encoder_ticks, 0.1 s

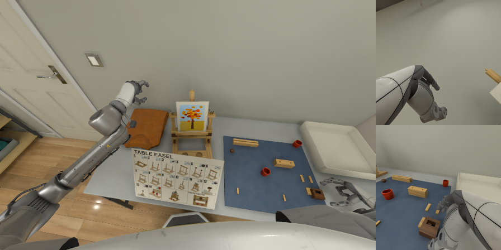R joints -18 74 -59 52 34 53 77, 214 -729 70, 13 49 -86, 96 -26 0, 77, tips 11 4 134, 25 97 135, 7 98 135, -11 43 71. L joints 19 38 -35 115 -17 -26 59, 663 129 418, 71 -38 -60, -53 26 -80, 28, tips 14 -20 134, 16 -82 135, 7 -47 80, -11 -44 71. Torso joints 884. Base. Camera 127 -11 826, 62 -6 -78, -11 -99 0
1847,2892,1376,2643,2432,2653,2929,77,11,4,134,25,97,135,7,98,135,-11,43,71,2270,2486,1652,3361,1859,1755,2718,28,14,-20,134,16,-82,135,7,-47,80,-11,-44,71,884,0,0,2048

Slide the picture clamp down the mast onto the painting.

1849,2884,1374,2630,2433,2653,2930,77,11,4,134,25,97,135,7,97,135,-11,43,71,2270,2485,1652,3361,1859,1755,2718,28,13,-19,134,16,-82,135,7,-47,80,-11,-44,71,884,0,0,2048
